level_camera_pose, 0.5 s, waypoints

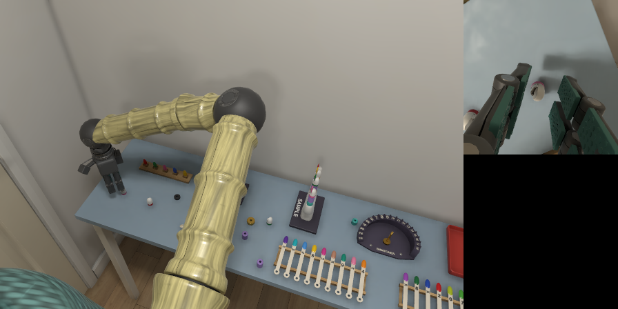R -390 973 762, 0 100 1, -42 0 91, 32. Base. Camera 1824, 0 74 68, 100 0 0
R402743441500600501458500591032 B500500500

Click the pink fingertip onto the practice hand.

R403749442500600500478500598032
